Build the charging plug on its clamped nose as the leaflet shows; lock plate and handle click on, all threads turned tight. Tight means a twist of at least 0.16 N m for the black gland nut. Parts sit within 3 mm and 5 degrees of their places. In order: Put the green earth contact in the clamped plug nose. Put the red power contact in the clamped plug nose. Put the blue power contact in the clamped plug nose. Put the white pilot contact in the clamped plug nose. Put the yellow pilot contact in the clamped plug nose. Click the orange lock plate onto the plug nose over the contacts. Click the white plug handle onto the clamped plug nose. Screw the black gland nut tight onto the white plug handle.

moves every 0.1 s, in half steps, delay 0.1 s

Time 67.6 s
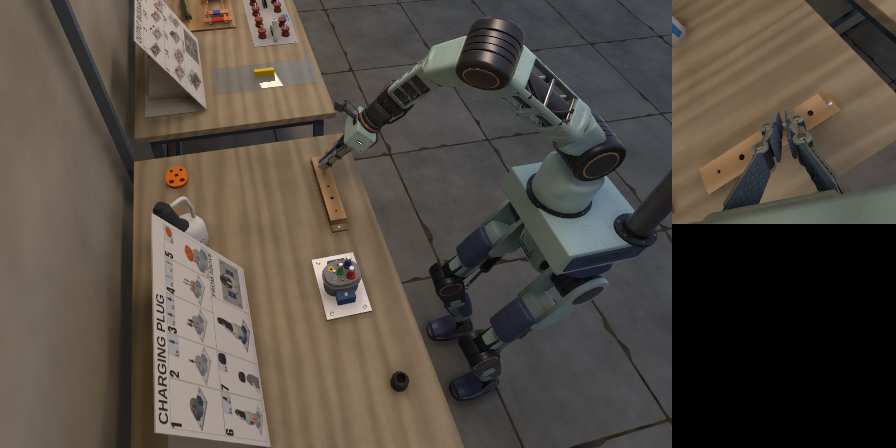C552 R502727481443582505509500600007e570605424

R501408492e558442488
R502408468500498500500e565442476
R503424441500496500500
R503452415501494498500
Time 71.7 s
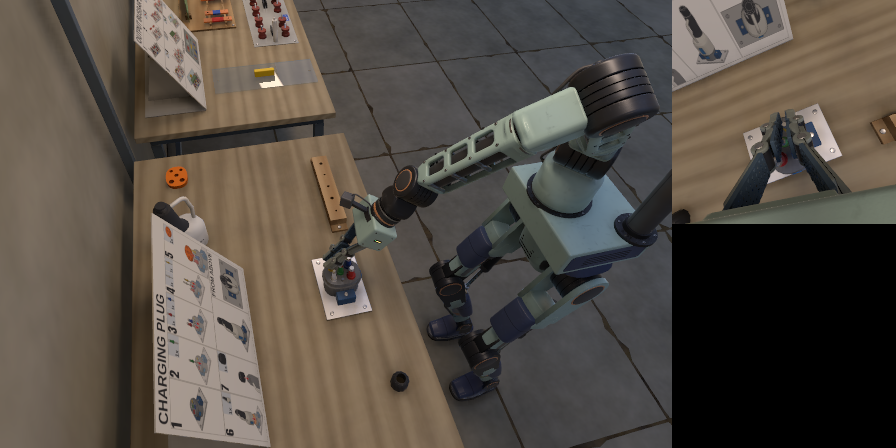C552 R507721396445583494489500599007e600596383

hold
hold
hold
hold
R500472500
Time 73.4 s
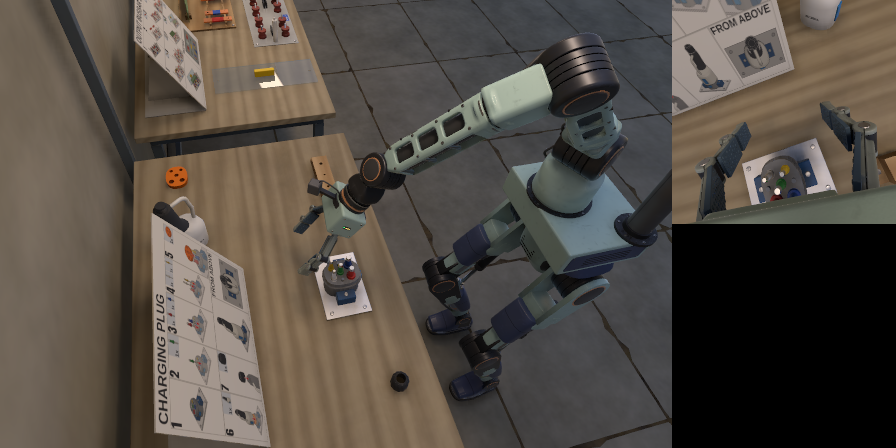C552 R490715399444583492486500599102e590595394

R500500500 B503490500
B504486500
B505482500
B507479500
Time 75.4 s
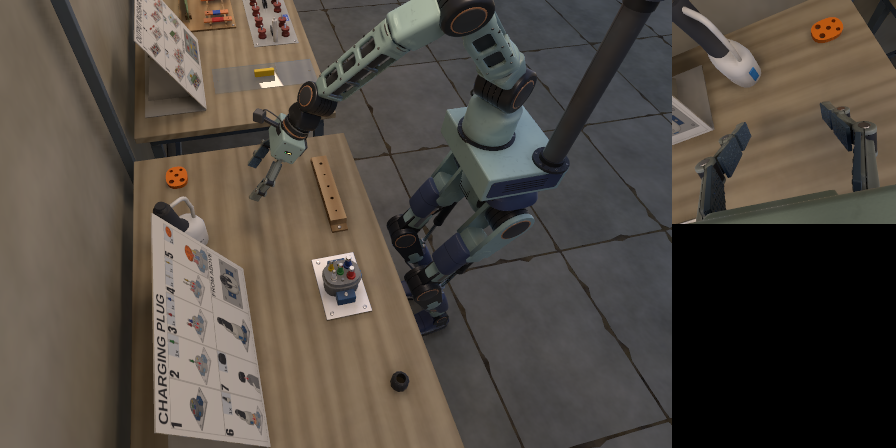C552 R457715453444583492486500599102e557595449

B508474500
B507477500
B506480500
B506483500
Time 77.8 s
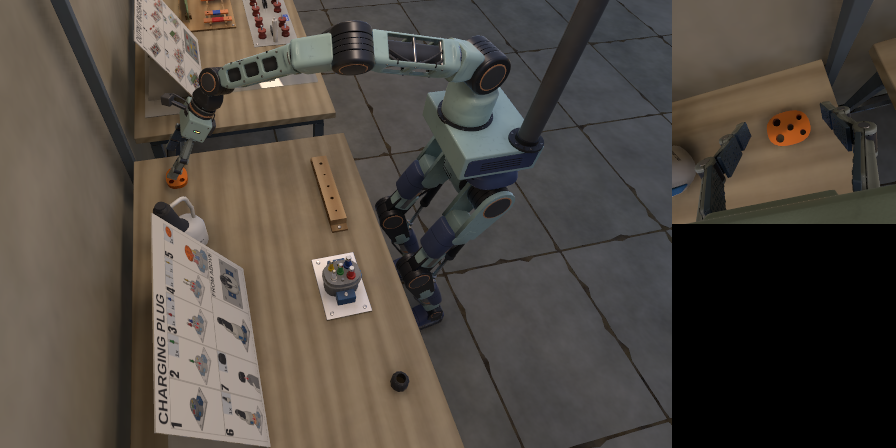C552 R397728480445582486476500597102e514636472

hold
hold
R499526497
R498552495
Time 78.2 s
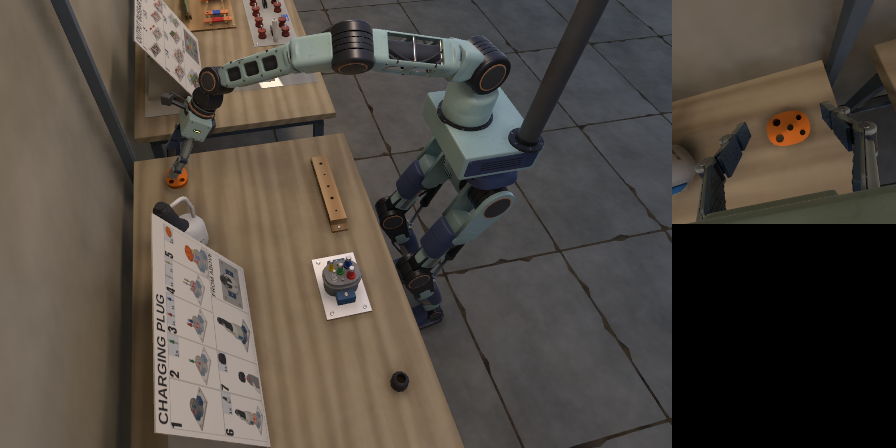C552 R397728480445582486475500597102e514635473

R499562497
R500550500501500503500
R500532500
R500516500
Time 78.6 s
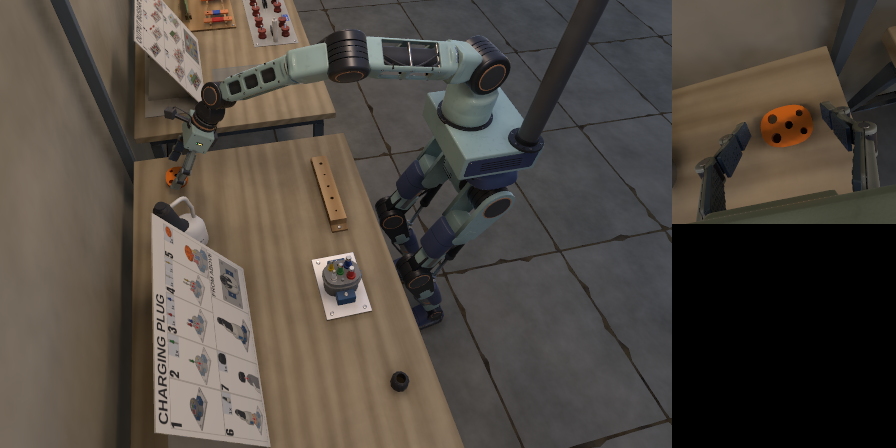C552 R397739480444582486475500597102e512642474

hold
hold
hold
R501500498500500500460
R500500500500500500460
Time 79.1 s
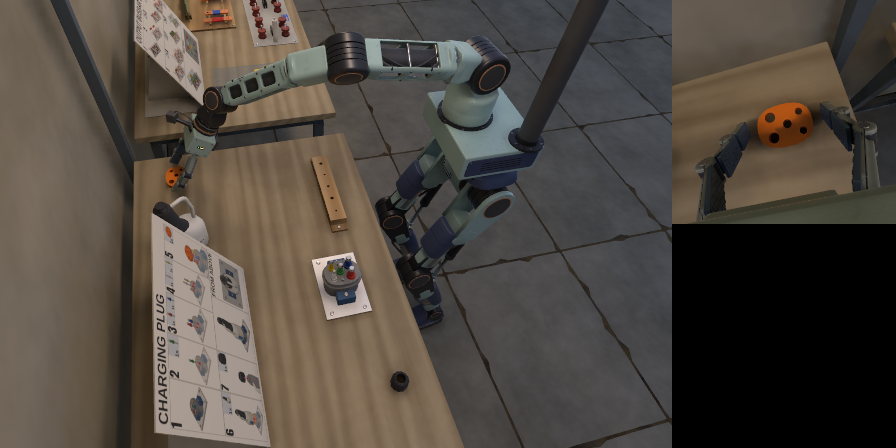C552 R397741480444582486475499597102e512643474

R500500500500500500460
R500500500500500500460
R500500500500500500460
R500502500500500500490
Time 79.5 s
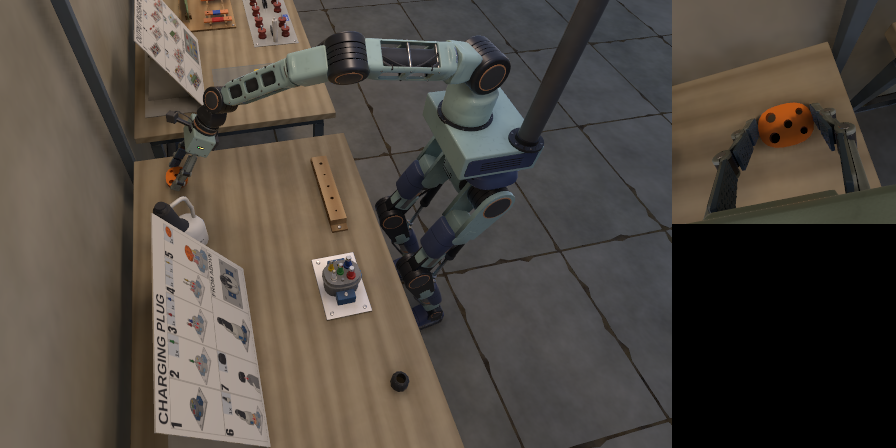C552 R397741479444582486475500597076e512643474

R500502500500500500490
R500502500500500500490
hold
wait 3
R500476500
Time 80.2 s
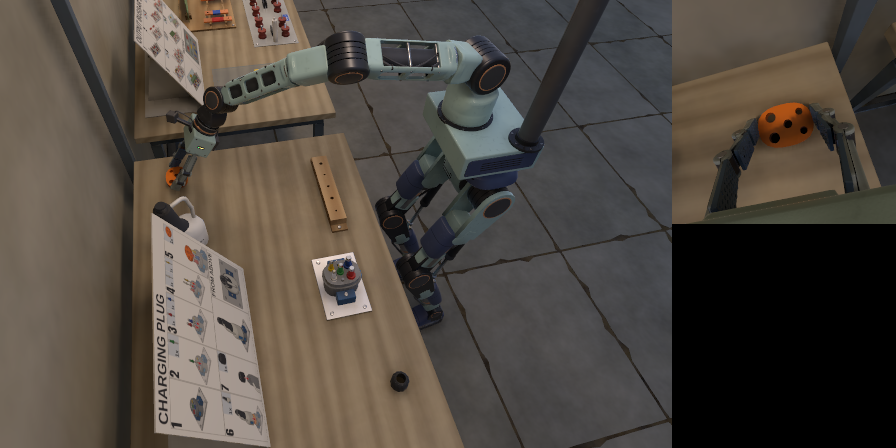C552 R397741479444582486475500597075e512642474

R500446500
R504414495500498500500
R513404490501494498500e523442485
R530404477501488498500e533430483
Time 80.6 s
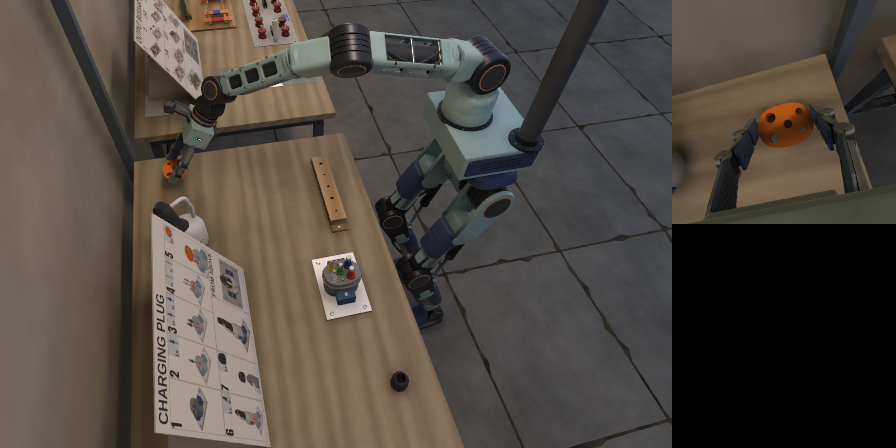C552 R397731479444581486474500597075e514636473

R549418463500480500500e540422485
R566442451500474500500
R579464440501470498500
R585486434499466497500
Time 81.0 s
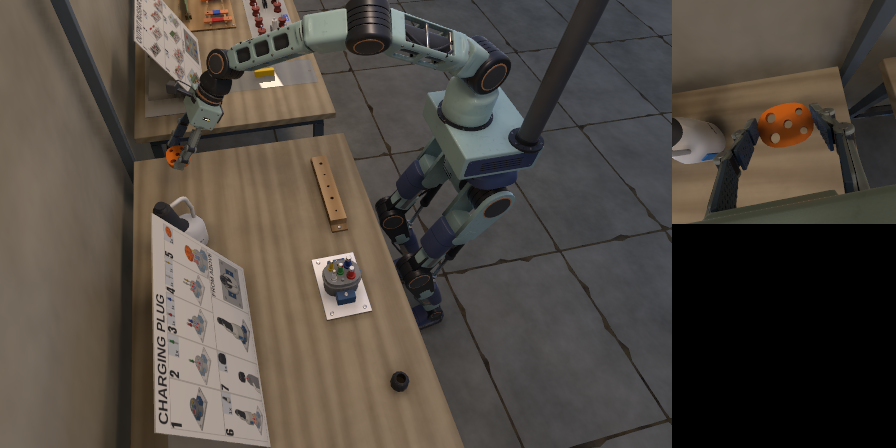C552 R405714474445581480464499593075e523619470

R585496434498464499500
R587500435500464500500
R589502431501464498500
R588502433501466498500
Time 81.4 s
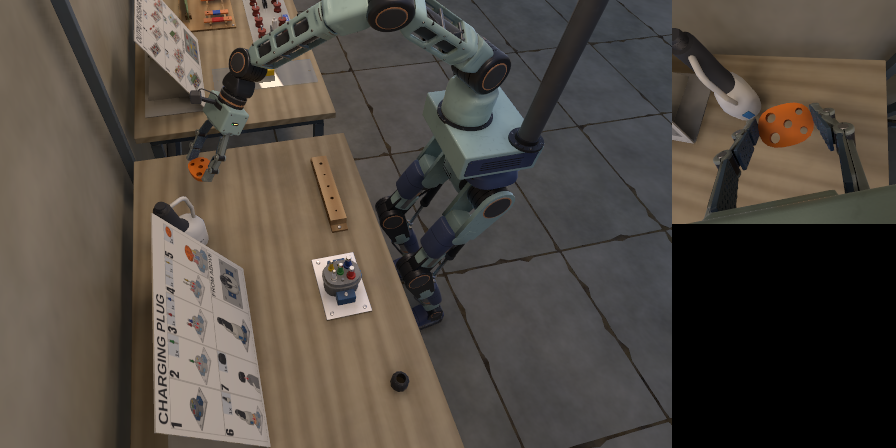C552 R423711460452581467442499582075e531606471

R588502433499466497500e532470495
R589500436498464499500e530474494
R590500434500464500500
R590502434501464498500
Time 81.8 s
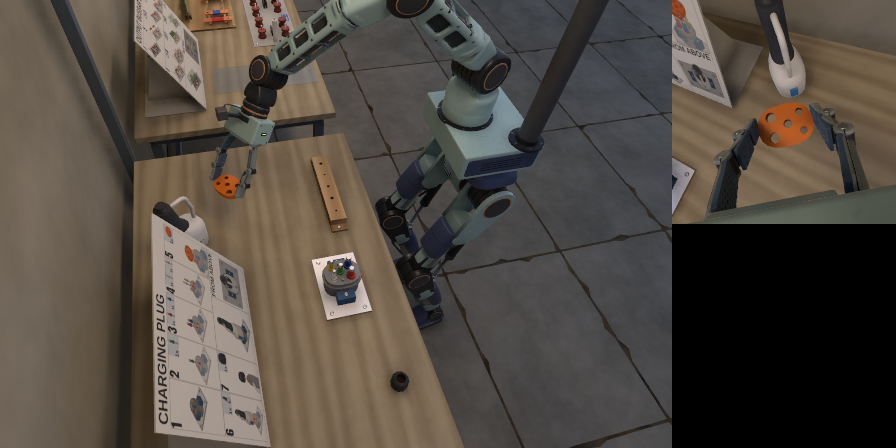C552 R445711444463581455422499562075e539599470

R587502435501466498500
R587502435499466497500
R587500437498466499500
R587500437500464500500
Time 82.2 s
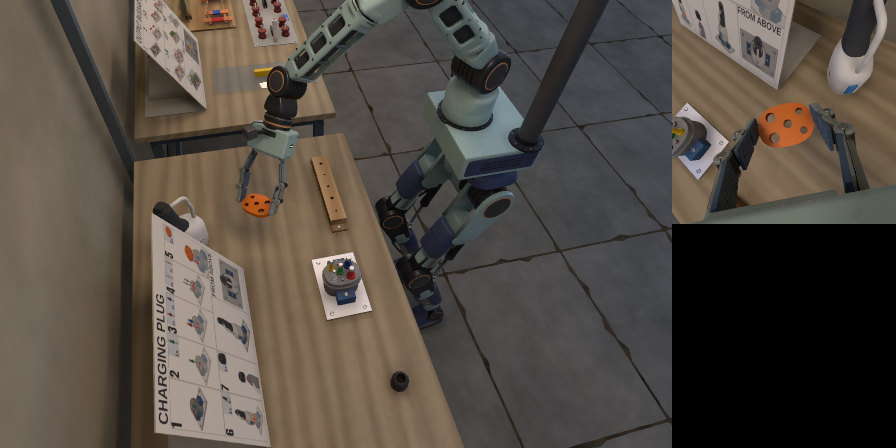C552 R464712430476582448408499540075e545594469

R587500435500464500500
R587500437501466498500
R589500436501466498500
R588500438500466500500
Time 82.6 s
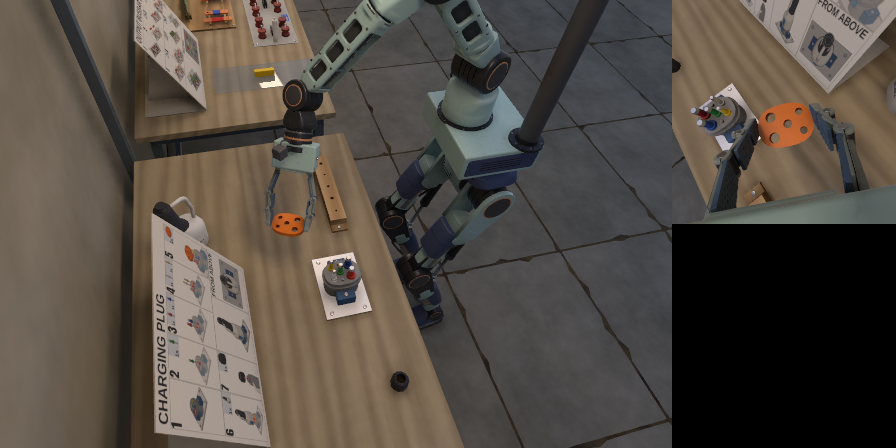C552 R483712416490582443401498515075e550591468

R588500438498466499500e523496479
R587500437499466497500
R583502440501468498500
R562512456500476500500
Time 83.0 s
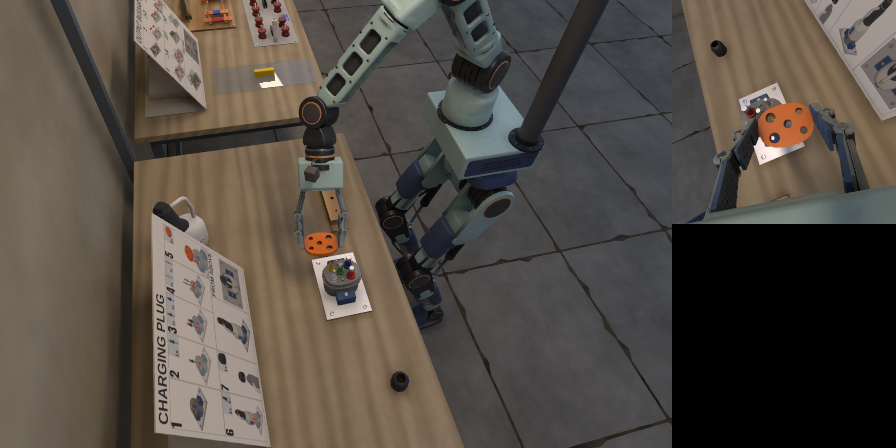C552 R503712402505582443401499489075e555590463

R538522474500484500500
R516518487
R504508495
hold
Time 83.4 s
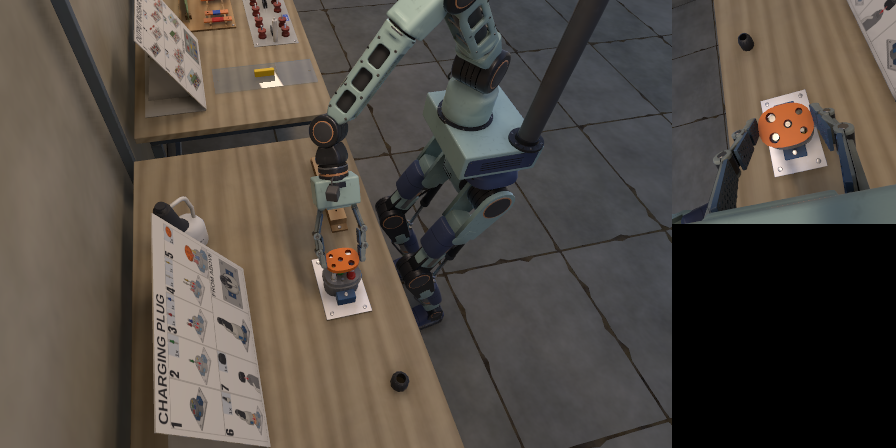C552 R512715395513582444403499476075e555592460

hold
hold
R503502499498498499500
R503502497496498499500
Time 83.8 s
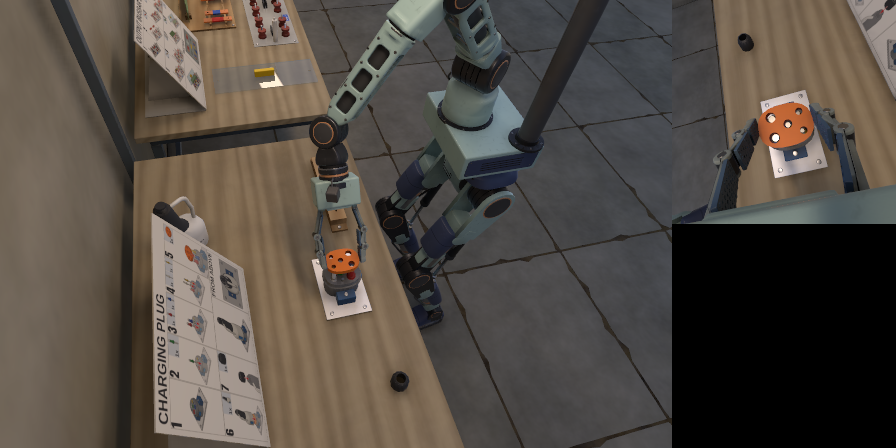C552 R512715395513582444403499476075e555592460

R501506498
R500508500
R500508500
R500508500
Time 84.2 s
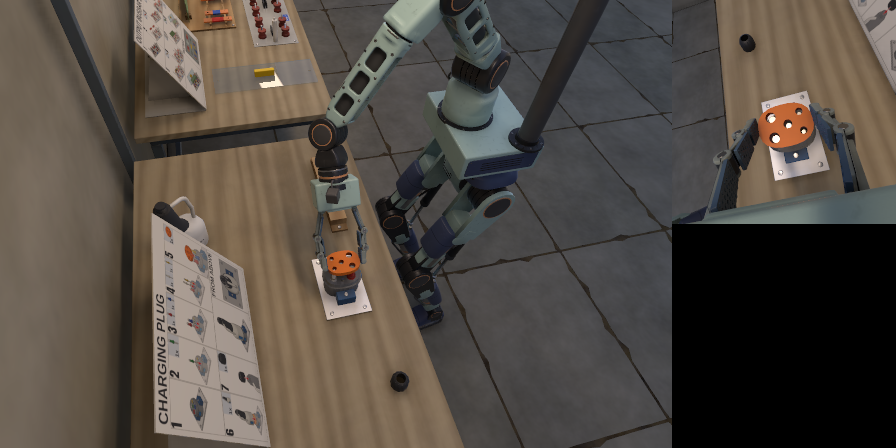C552 R513717394514581443403499475075e554593460

hold
hold
hold
R500508500
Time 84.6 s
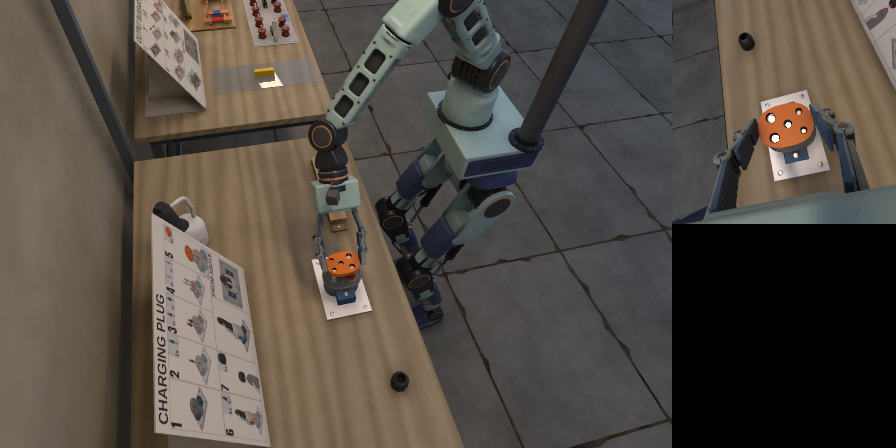C552 R513718395514581443403499476075e553594460

R500518500
R500522500
R500520500
R500520500
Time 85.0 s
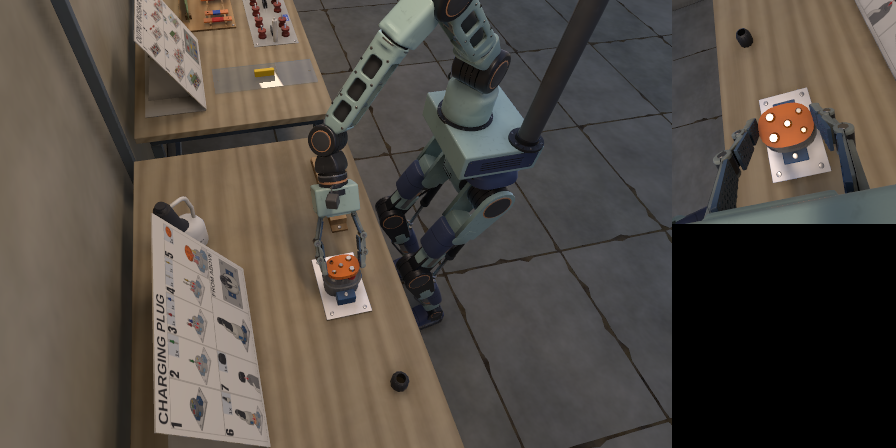C552 R513721395514581443403499475075e552595459

R500520500
R500522500
R502524501
R502534501
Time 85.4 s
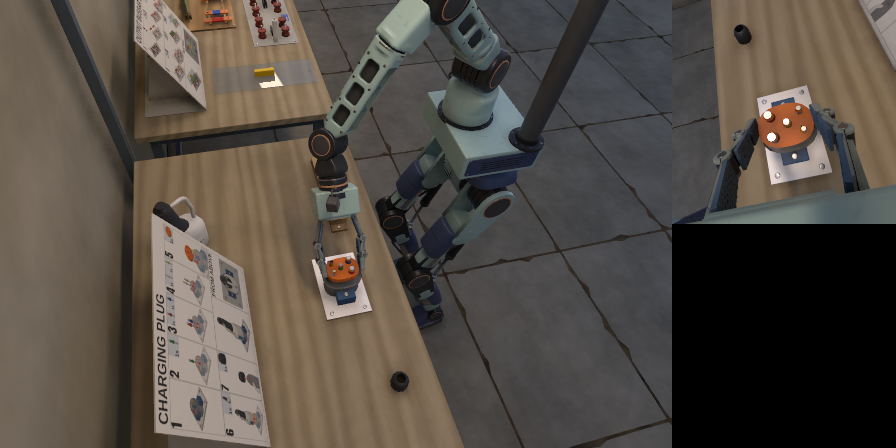C552 R513724395514581443403499475075e550597458

R502540501
R502540501
hold
hold
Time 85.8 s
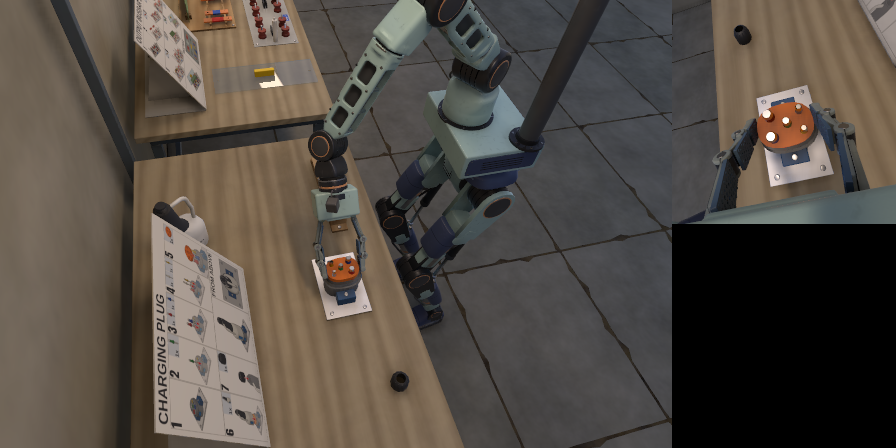C552 R513725395514580441403499475076e548598458

hold
R500522500
R500512500
R500504500
R499498497
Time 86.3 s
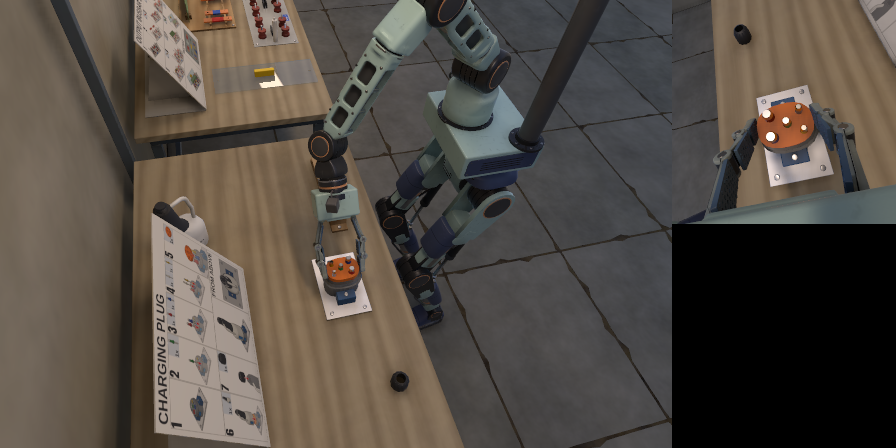C552 R513725395514580442403499475075e549598458

R498494499
hold
hold
R498494499500500500521
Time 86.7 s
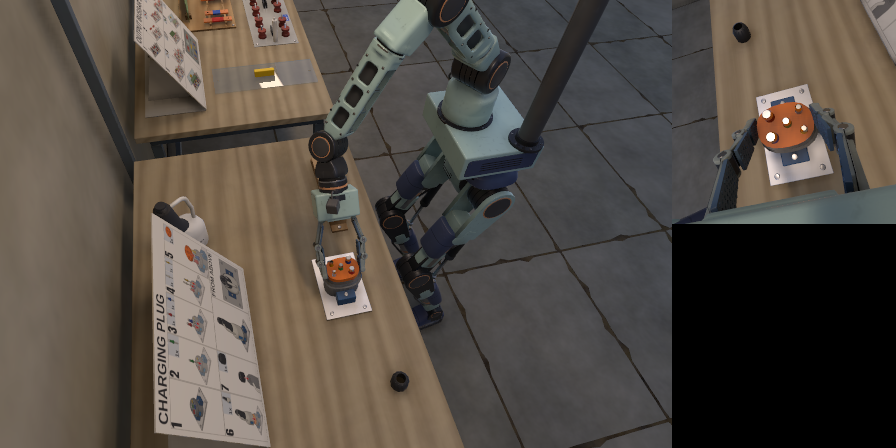C552 R513725395514581443403499475075e549597458

hold
hold
hold
hold
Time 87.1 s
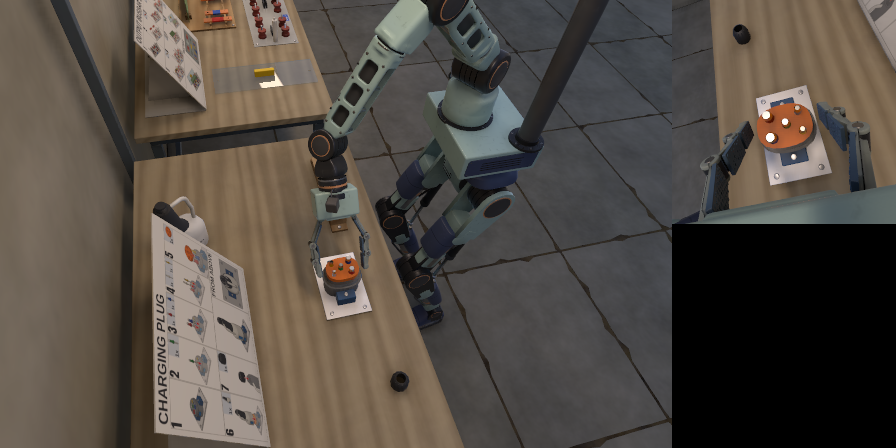C552 R512724394513581443403499476096e550597458

hold
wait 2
R500472500
R497446503500502500511
R473442515500510500500
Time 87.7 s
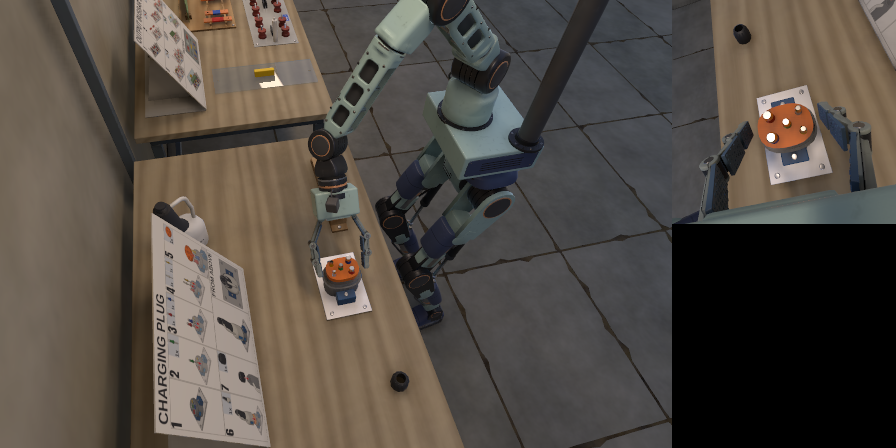C552 R513722394514581443403499475096e551596459

R443458530501516498500
R419478542501522498500
R407494546498526499500e477508508
R406504549498528499500
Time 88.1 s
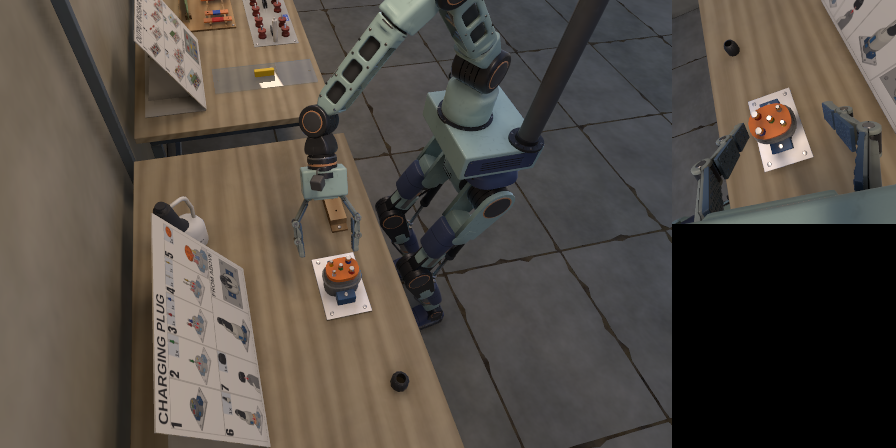C552 R502712400508581442401499486107e552592463

R406506549500528500500
R403504550499528502500
R403502550499528502500
R406502549499528502500
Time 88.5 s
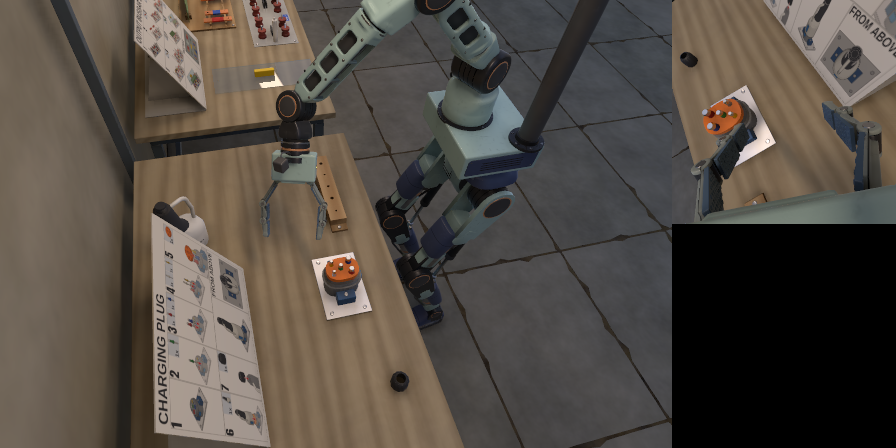C552 R481713411496581441400500507107e546596465

R406504549500528500500
R404504549500530500500
R404504549499530502500
R407502547499528502500e471530504
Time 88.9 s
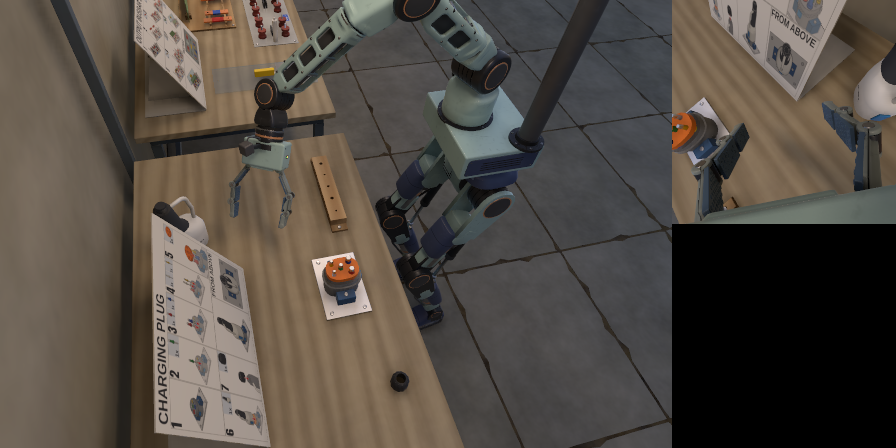C552 R460714422484580443404500528107e538601467

R402502552499528502500e469534503
R406504549499528502500
R408504550499528502500
R427502538499522502500
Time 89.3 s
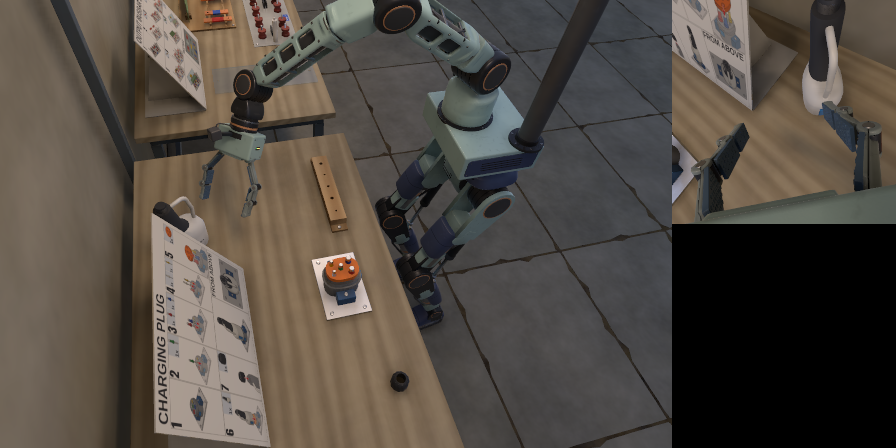C552 R442714431473580446411500545107e531608469

R443502530499518502500
R471500514
R490500505
hold
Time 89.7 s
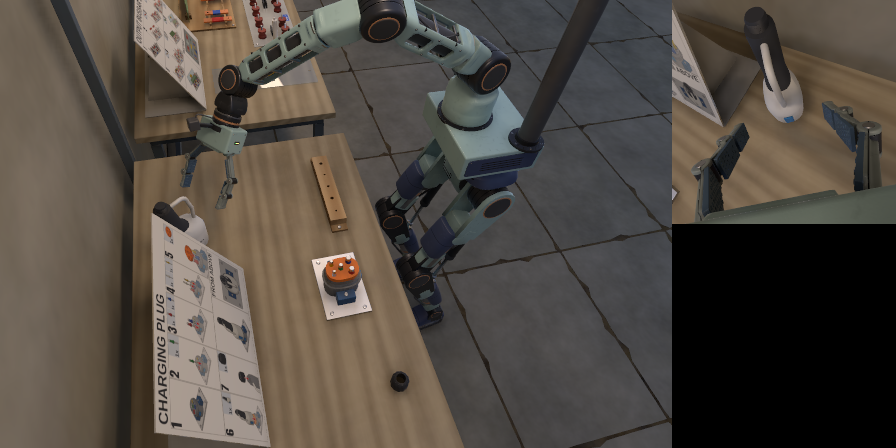C552 R427715439465580450419501558107e526613470

hold
hold
hold
R492518488
R482538474503502499500
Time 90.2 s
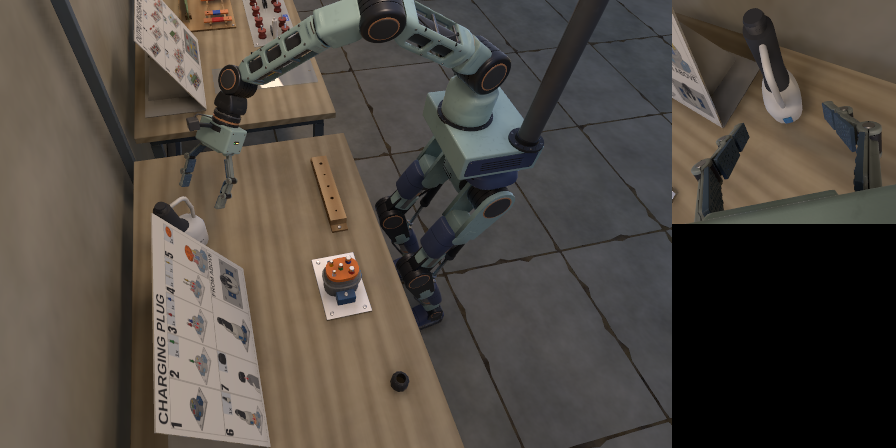C552 R427715439465579450419500558107e526613470

R474558462
R470566456
R471568459
R473562464
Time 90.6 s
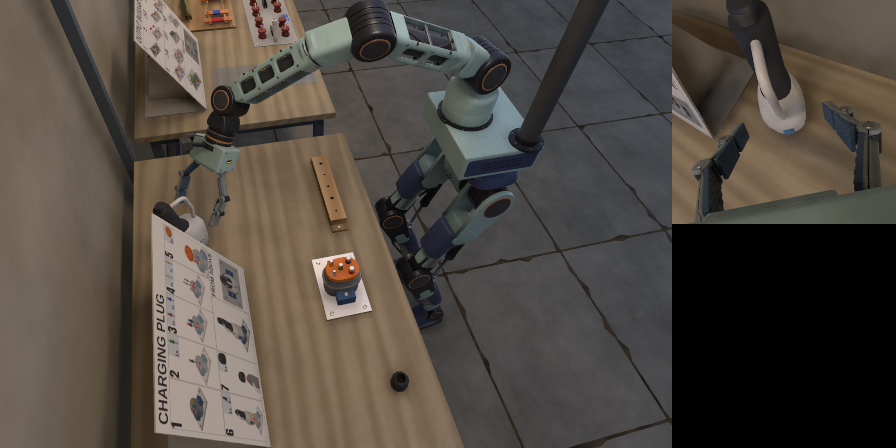C552 R422726432465580452419500559107e521624466

R477550470
R483538476
R490520487
R496510494
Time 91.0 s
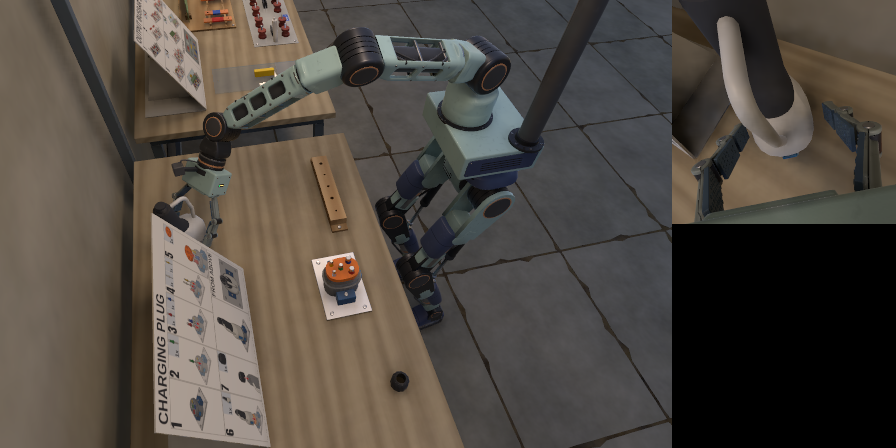C552 R417737425465580452419500559107e517637465

hold
hold
hold
R498498499500500500460
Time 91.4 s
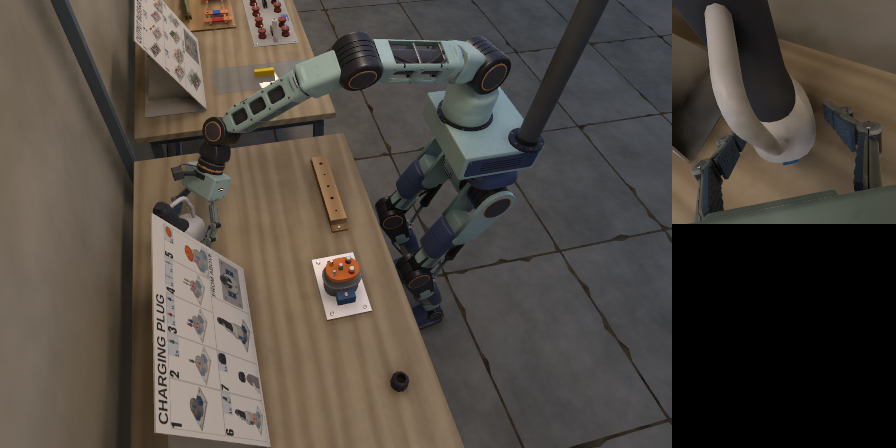C552 R417738424465580452419500559107e517638464

R498500499500500500460
R500500500500500500460
hold
hold
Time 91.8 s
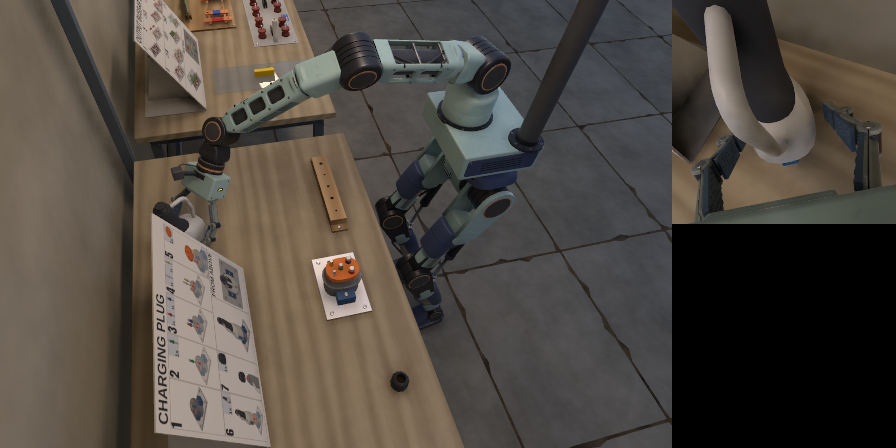C552 R417738424465580452419500559107e517638464

hold
R500500500500500500460
R500500500500500500460
R500500500500500500460
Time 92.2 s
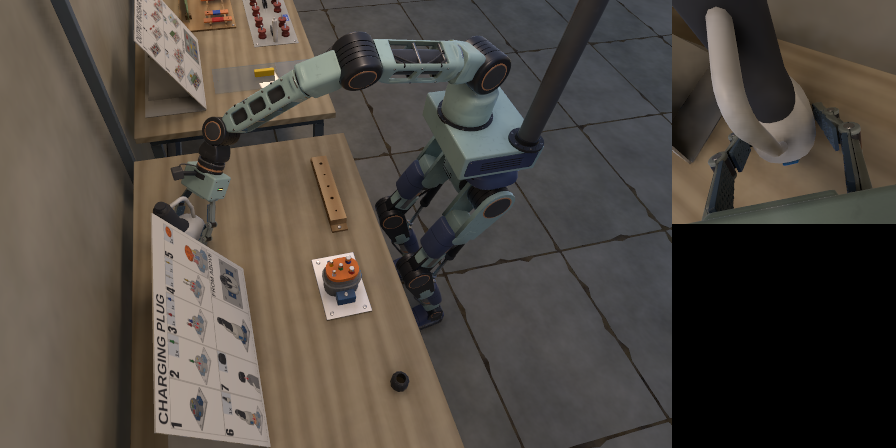C552 R417738424465580452419500559083e517638464

R499500502500500500490
R499500502500500500490
R500500500500500500490
hold
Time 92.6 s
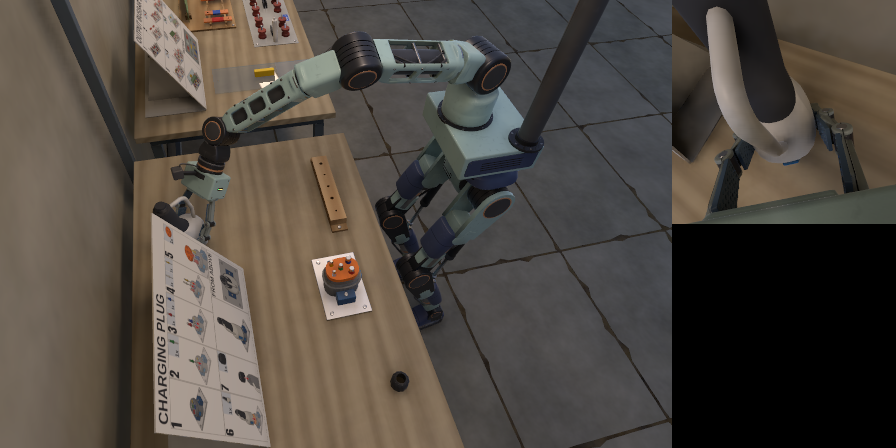C552 R417738424465580451419500559073e517638465

hold
R500476500e507488492
R500448500
R504418500
R510402502
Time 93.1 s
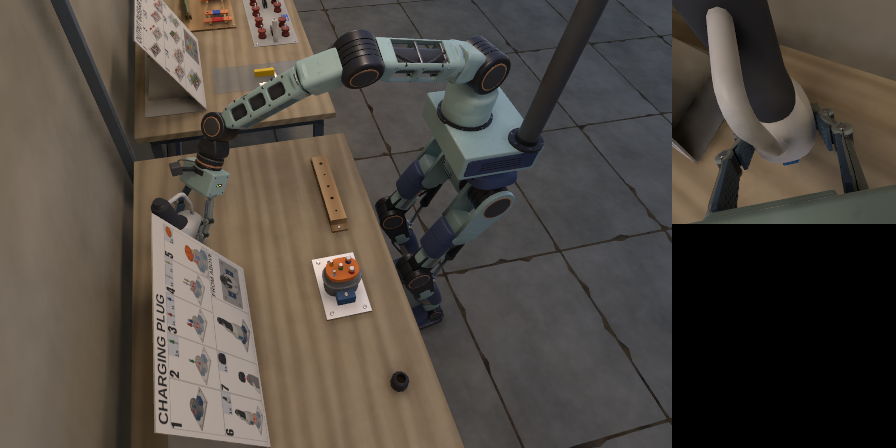C552 R417733424465580451419500559073e518635464

R522398504500504500500
R536408507500508500500
R562434511500512500500e563412488
R584460515501516498500e573412488
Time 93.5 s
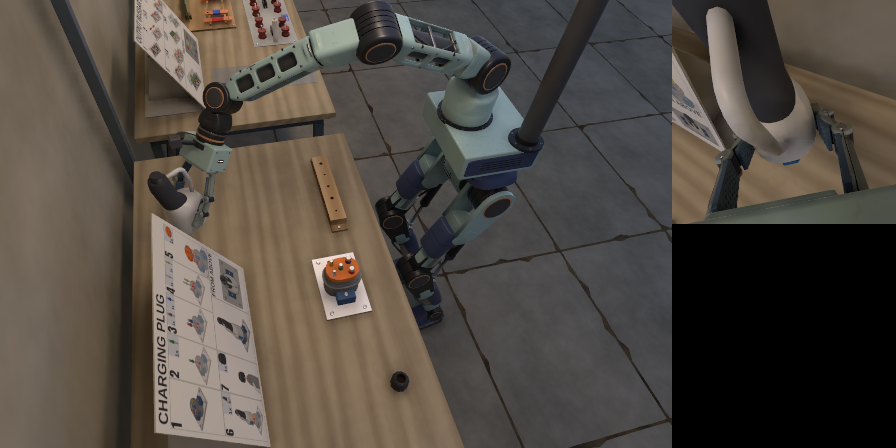C552 R421713425463580452421500561073e526619463

R600482509501518498500e579416490
R604494497501520498500
R606502487501522498500
R604502480501522498500
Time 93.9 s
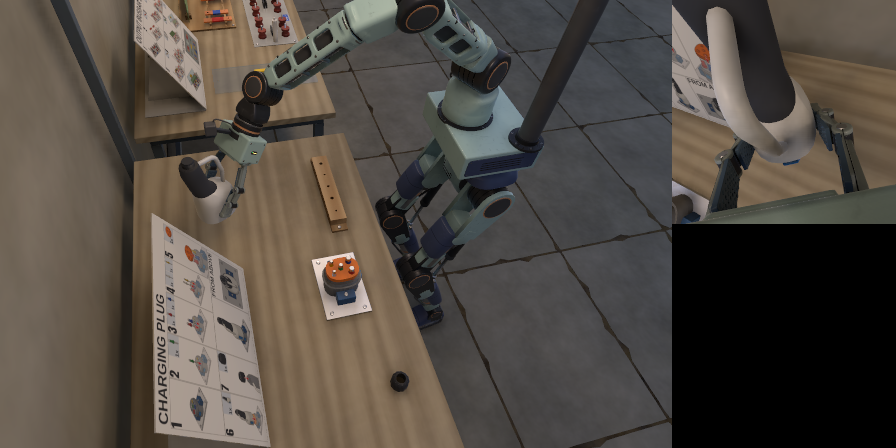C552 R441707427457580458430500572073e543600461

R602500475501522498500
R601502471501522498500
R601502466501522498500
R600502464500522500500
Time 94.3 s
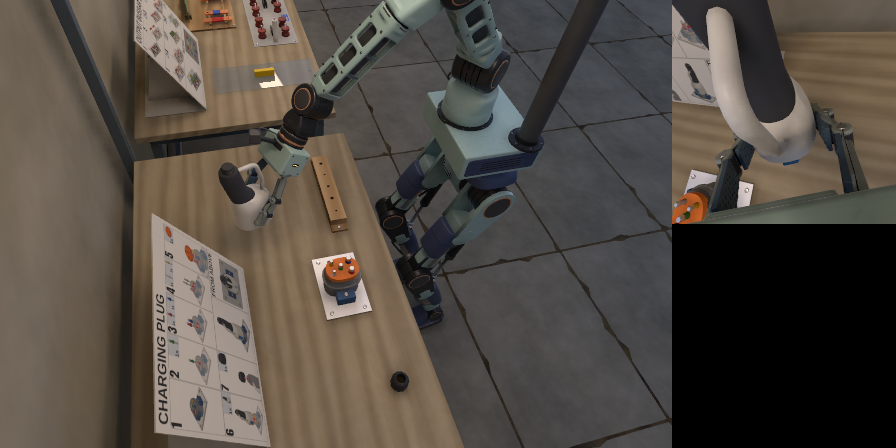C552 R463707422451580465443501582073e558590462

R597502460500522500500
R595502455503520499500
R590500449503522499500
R586500445500522500500
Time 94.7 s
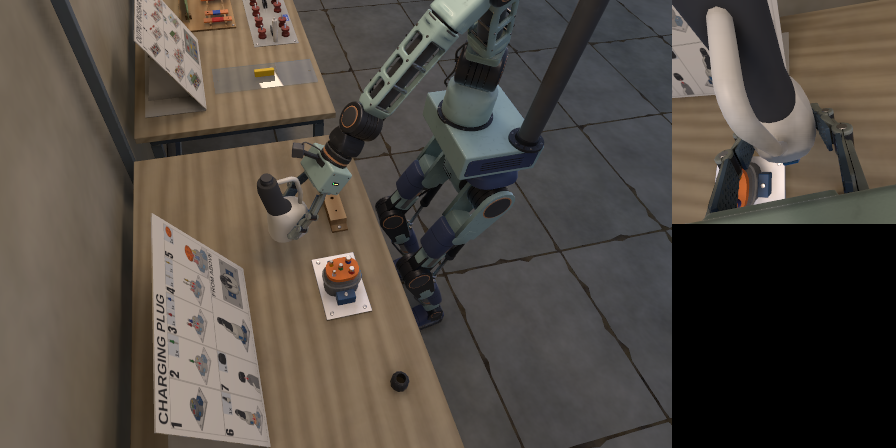C552 R484707413446580474458501591073e575586456

R581502435500520500500
R572502431500518500500
R553512447500514500500
R533522464500508500500
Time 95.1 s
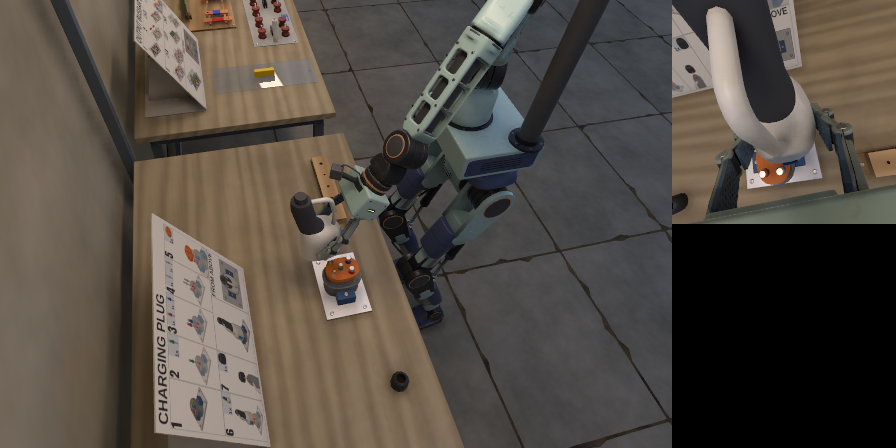C552 R500707402443580482471500596073e586587451

R514518480
R505508493498500499500
hold
hold
